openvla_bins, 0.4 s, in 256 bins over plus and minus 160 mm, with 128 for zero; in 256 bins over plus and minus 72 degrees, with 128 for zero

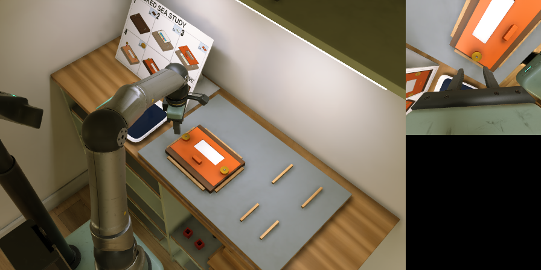R -79 -35 1416, 0 61 79, -15 79 -60, 45. Base. Camera 1203, 0 -61 -79

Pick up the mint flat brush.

84 102 141 128 77 62 105 128 128 128
